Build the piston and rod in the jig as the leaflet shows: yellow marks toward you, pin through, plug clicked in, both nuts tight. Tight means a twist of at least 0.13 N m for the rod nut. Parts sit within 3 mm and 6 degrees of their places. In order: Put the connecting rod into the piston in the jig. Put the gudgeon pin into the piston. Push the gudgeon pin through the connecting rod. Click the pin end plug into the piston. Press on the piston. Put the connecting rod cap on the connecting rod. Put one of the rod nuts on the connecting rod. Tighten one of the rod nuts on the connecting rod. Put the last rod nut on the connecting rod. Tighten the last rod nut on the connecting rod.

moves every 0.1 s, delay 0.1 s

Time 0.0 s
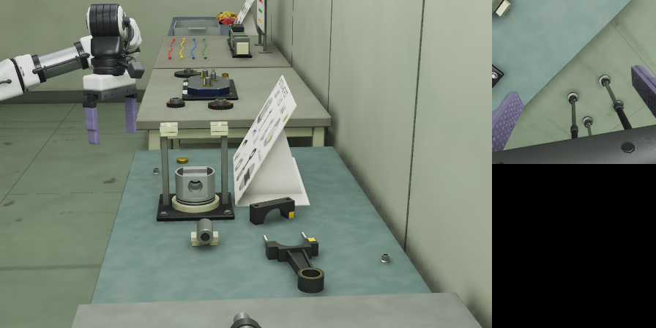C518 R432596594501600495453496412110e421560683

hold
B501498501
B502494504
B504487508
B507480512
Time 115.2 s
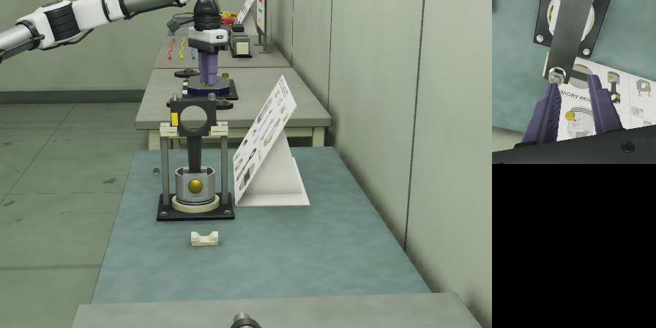C518 R475581671500600500442499582028e389544666

R479505544499463500500
R479515541500460500500
R479520540500459500503e482514513
R480524538500459500500e483514511
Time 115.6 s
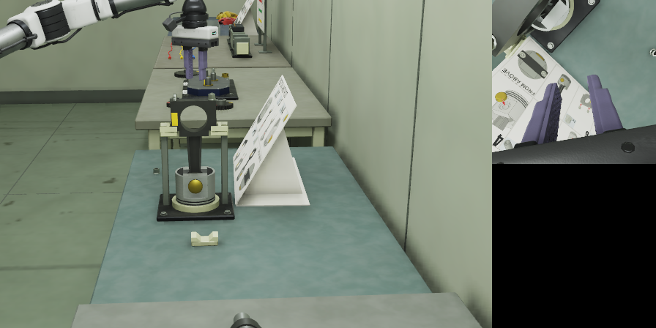C518 R466584689500600500409500541028e382544670

R480526537500459500504e483513510
R480529535500459500500
R481530532500459499500
R481534530500459500500
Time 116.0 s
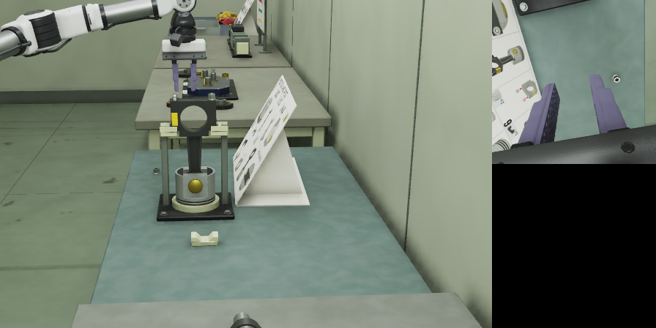C518 R458595704500600500401500483032e375550675

R481535529500459500503
R481537527500459500500
R481537525500459500500
R481538524500459500500
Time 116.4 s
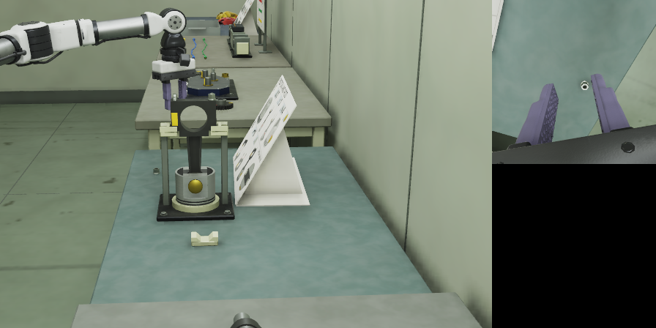C518 R449612717500600500433500426035e368559678

R482539523500459500500
R482540523500459500500
R483540522501459500500
R483540521501460500500
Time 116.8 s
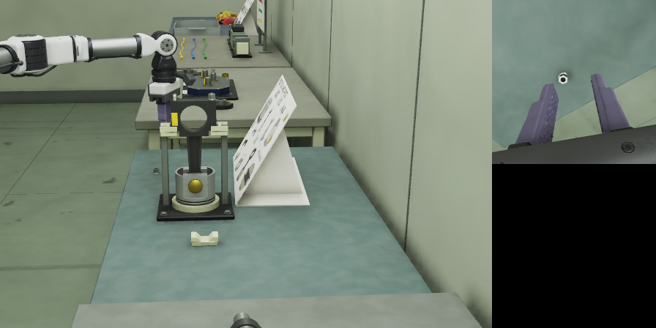C518 R442626725500600500479500402035e365565679

R484539519500461499500
R485536517500467499500
R487532514500476500500
R491526511500485500500
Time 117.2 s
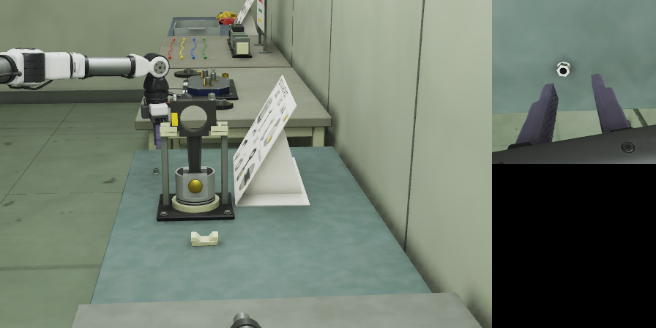C518 R436642732501600500529500404035e363573679

R493523508500491500500
R496516505
R497511503
R500504501501500500500
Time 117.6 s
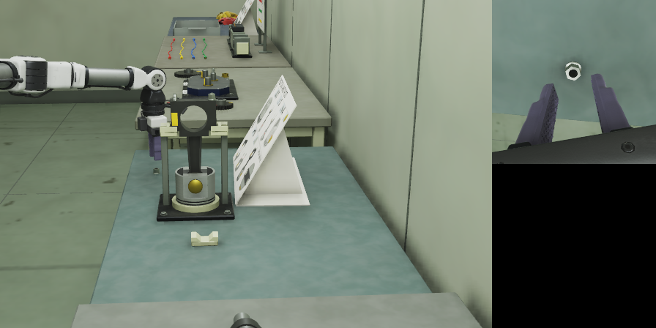C518 R433650735500600500540500408035e364578678

hold
R500500500
hold
R500500500
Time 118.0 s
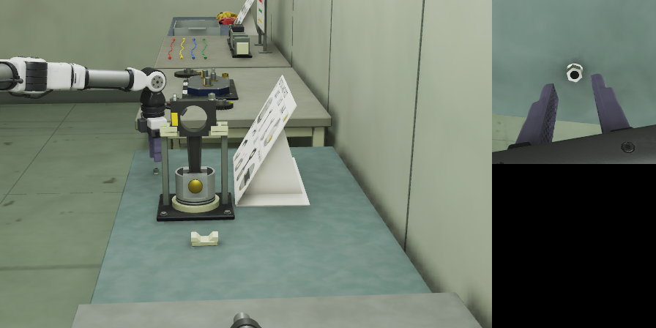C518 R433651736500600501540501408035e364578678

hold
R500500500
R500504500
R500509500
R501517499499500500500
R501521499
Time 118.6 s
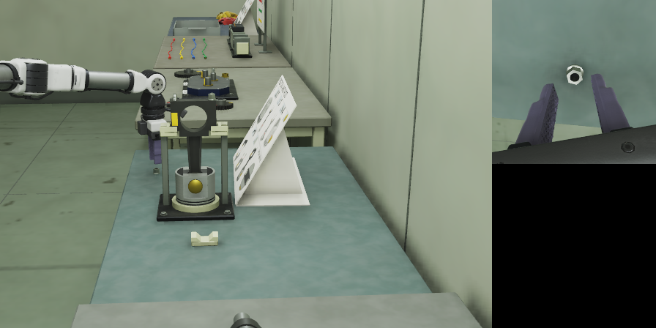C518 R433654736500600501540500408035e365579678

R501519499499500501500
R500513500
R500507500
hold
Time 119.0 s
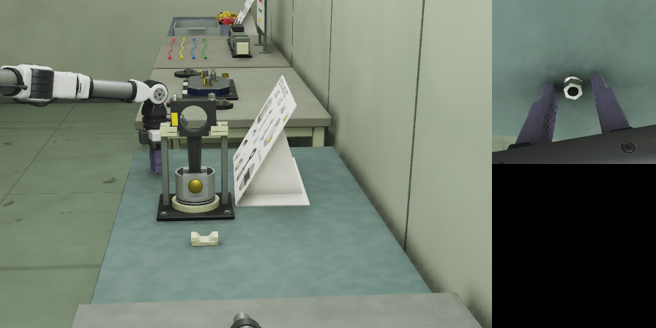C518 R433661735499600499540500408035e369583676

R500500500
R500500500500500500465
hold
hold
hold
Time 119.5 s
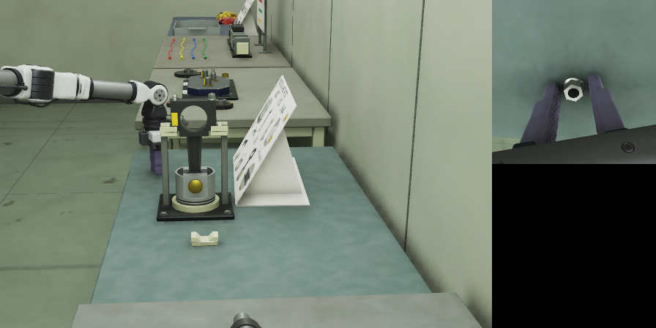C518 R433661735499600499540500408022e369583676

hold
hold
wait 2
R501485496
R503468492
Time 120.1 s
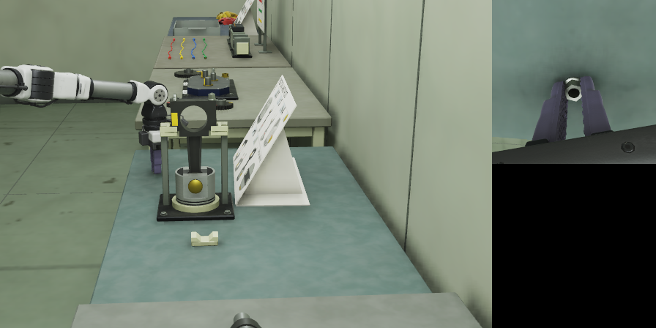C518 R433661735499600499540500408015e369583676

R505453485500498499500
R507447477500496500500
R509444471500489500500e482476507
R510443467499482500500e488477505
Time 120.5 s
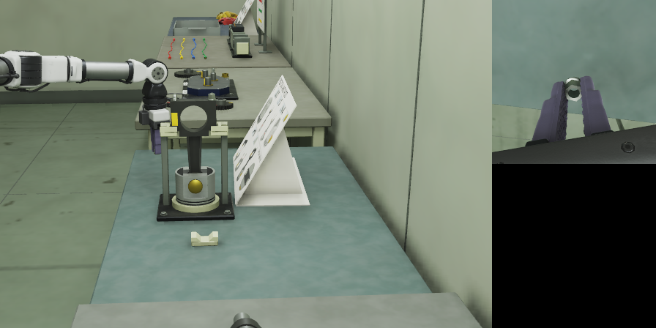C518 R436638726500600500547500412015e359572680

R511443465499477500500
R511443465499476500500
R512444463499476500500
R512445462499475500500
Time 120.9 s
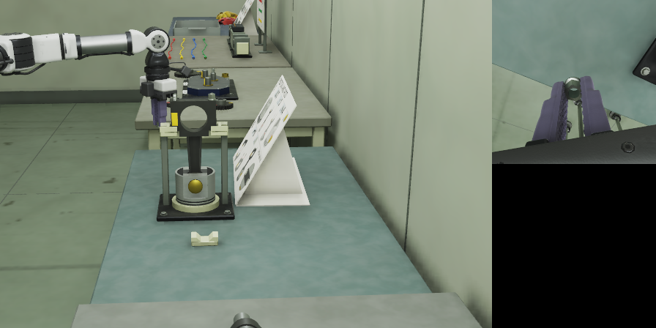C518 R441615712500600500573500432015e356561681

R512446461499475500500
R512446460499475500500
R513448458499476500500
R514451455499476500500e511468492
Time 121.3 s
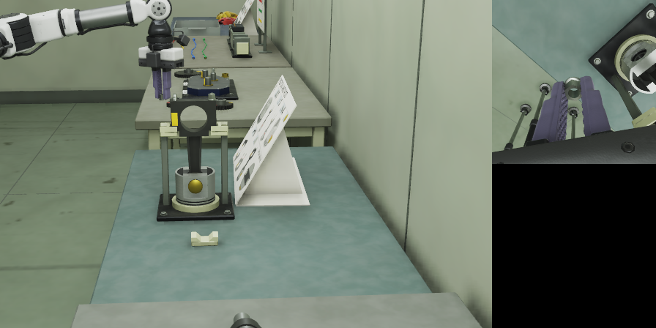C518 R445595698500600500591500458015e357553680

R515458451499475500500e511465490
R516465447499476500500e514467488
R516478447499478500500e516479490
R516490451499482500500
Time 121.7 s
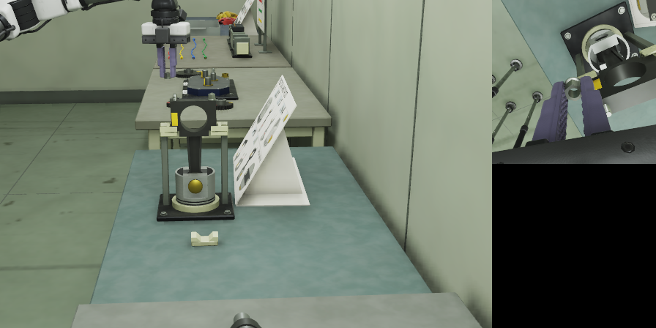C518 R452578675501600500600499494015e364537675

R514503462499488500500
R510511474499493500500
R505513486
R502510495500499500500
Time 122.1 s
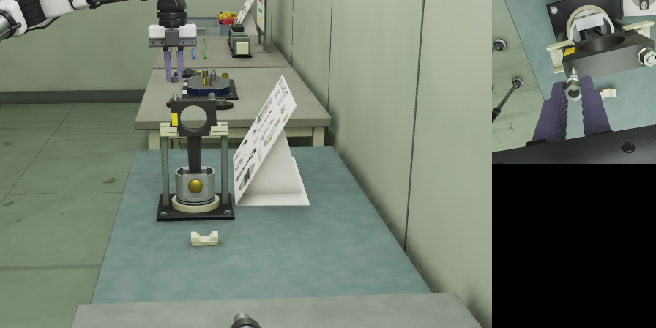C518 R457581663500600499600500507015e368537674

R500505499
R500502500
hold
hold
hold
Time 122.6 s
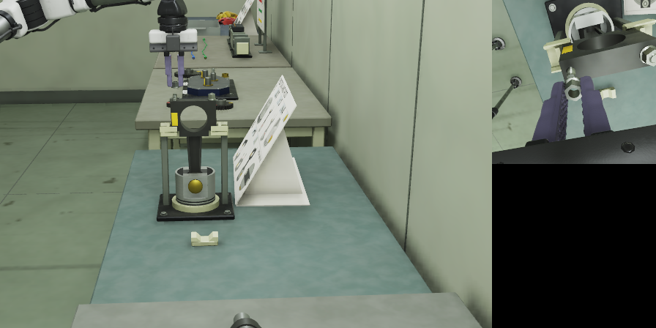C518 R457583662501600499600500507015e368538674

R499501501
R499503501
R499504501501500501500
R499505501
R499505501
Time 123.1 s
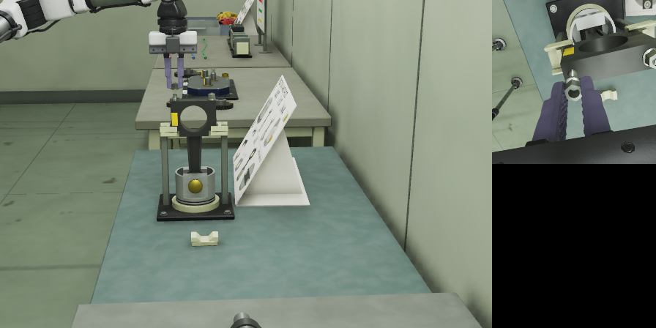C518 R456584663500600500600500507015e368538674

R499506501
R500506501
R500506500
R500506500
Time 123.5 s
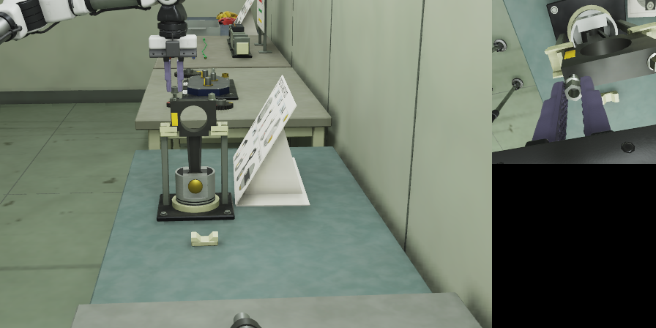C518 R456586663500600500600500507015e368539675

R500506500
R500505500
R500504500
R500503500
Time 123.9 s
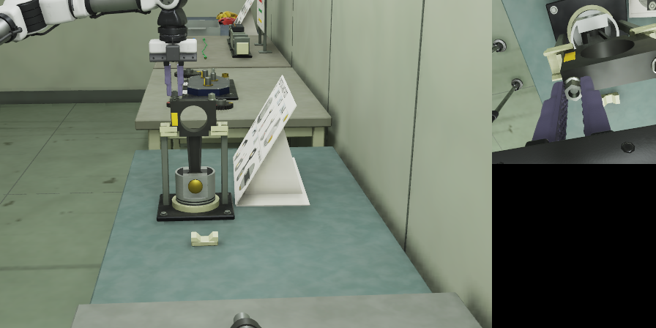C518 R456589663500600500600500507015e368540675

R500502500
hold
hold
R500502500500523500500
R500502500501545500500
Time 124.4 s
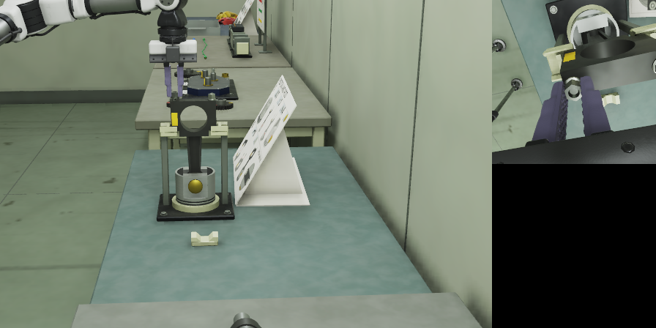C518 R456589663500600500600500496015e368541675

R500502500501556500500
R500502500500558500500
R500502501500558500500
R500502501500558500500
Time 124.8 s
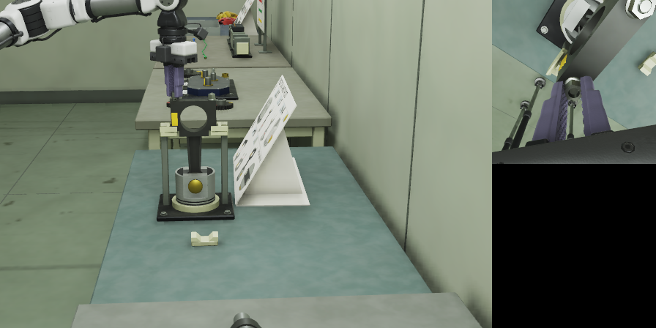C518 R456589663500600500574500432015e368543676

R500502501500558500500
R500502501500558500500
R500502501501558500500e500500500
R500502501501558500500e500495499
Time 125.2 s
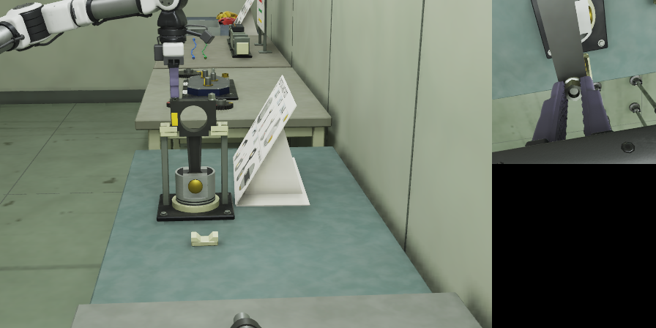C518 R456589663500600500501500400015e369547676

R500502501500558500500
R500502501500558500500
R500502501500558500500
R500502501500557500500e500500500
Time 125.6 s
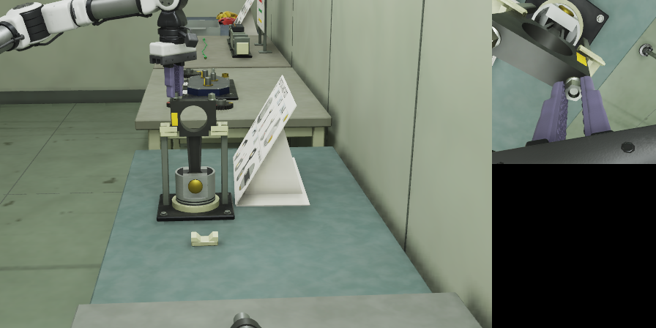C518 R456589663500600500427500431015e369546676

R500502501501557500500e499494499
R500502501501558500500
R500502501500558500500
R500502501500558500500
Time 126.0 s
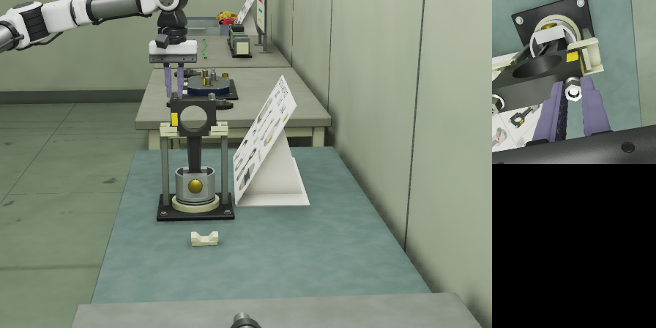C518 R456589663500600500400500506015e369546676

R501502501501558500500e499499500
R501502501501557500500e499492499
R501502501500557500500
R500502501500554500500
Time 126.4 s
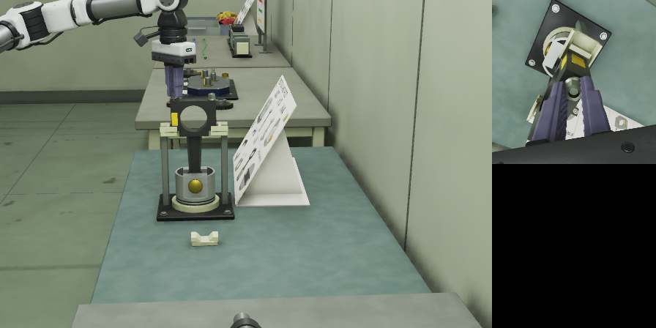C518 R456589663499600500444500583015e369546676

R500502501501535500500
R500502501501514500500
hold
R501502501500500500500
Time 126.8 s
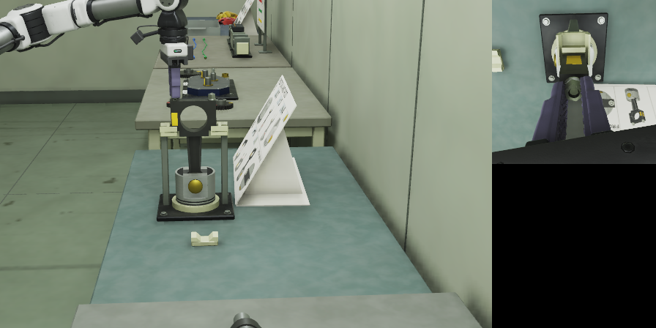C518 R456589663499600500473500596015e369547676

hold
hold
R500500500500500500500
hold
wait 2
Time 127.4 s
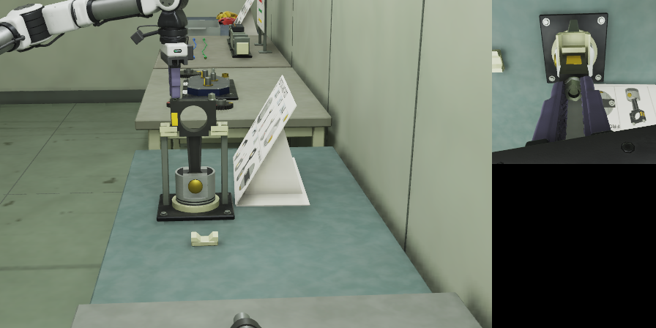C518 R456589663499600500473500596015e369547676

R500500500500500500510
hold
hold
hold
R500501500500498500500
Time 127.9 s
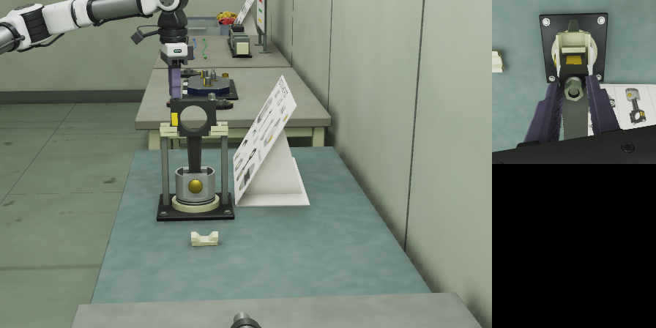C518 R456589663499600500473500596025e369547676

R500501501500480500500
R500501501500457500500
R500500501500443500500
R500500500500439500500
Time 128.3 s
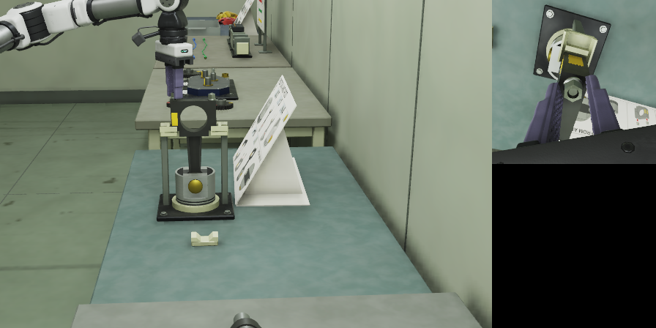C518 R456590663499600500438500579025e369546676

R500500500500439500500
R500499500500439500500
R500499500500439500500
R500499500500439500500
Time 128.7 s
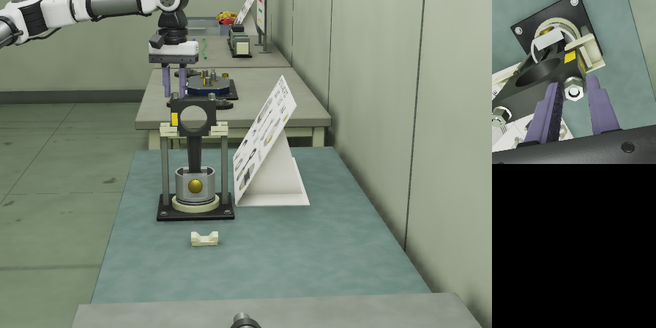C518 R456589663499600500400499503025e368542675

R500500500500439499500
R500500500500439499500
R500500499500439500500
R500499499500439500500
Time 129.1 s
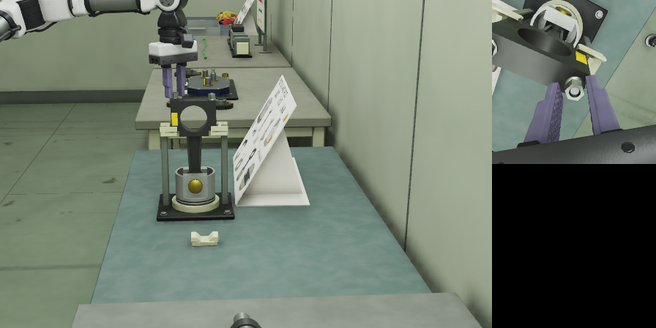C518 R456589663499600500442500418025e367537674

R500499499500440500500
R500500500500440500500e499494498
R500500500500439500500e500500500
R501500500500439499500
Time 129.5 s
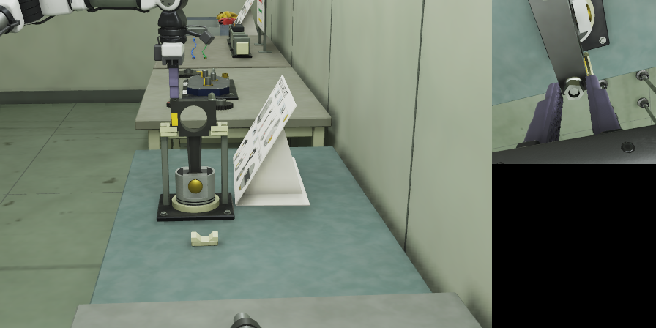C518 R456589663499600500514500401025e367533673

R500499500500439499500e498501501
R500499500500439500500
R500500500500439500500e500498499
R501500500500439500500e501501500
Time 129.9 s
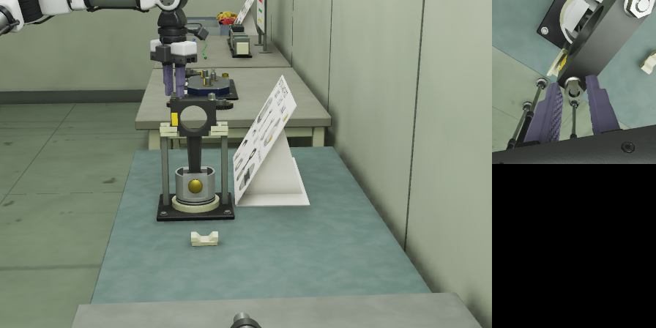C518 R456589663499600500590501457025e367533673

R500500500500439500500e500503501
R500500500500439500500e500500500
R500500500500439500500e500502501
R500499500500441500475
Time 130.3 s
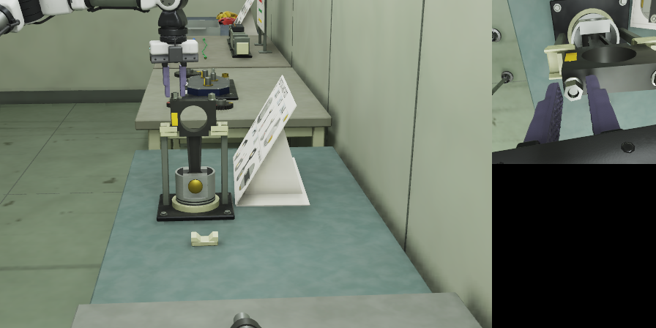C518 R456589663499600500595501531025e367533673

R500500500500459500500
R500500500500482500500
R500500500500496500500
hold
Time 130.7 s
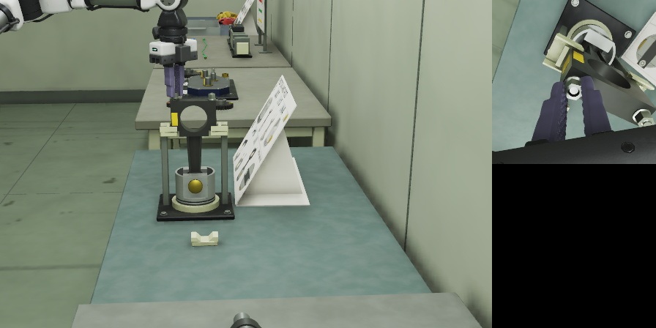C518 R456589663499600500570500572015e367532673

hold
R500500500500502500500
R500500500500520500500
R500500500500543500500
R500500501500557500500
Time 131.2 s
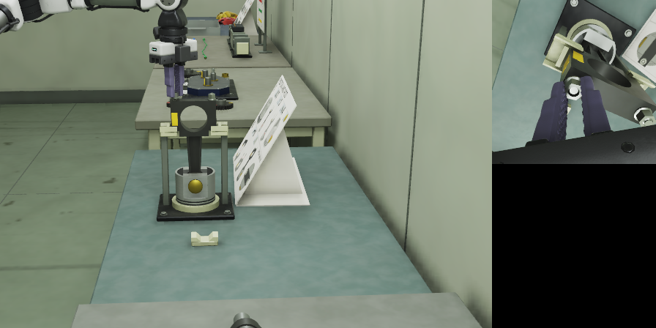C518 R456589663499600500577500564015e367533673

R500500501500560500500
R500500501500560500500
R500500500500561500500e502515504
R500500500500561500500
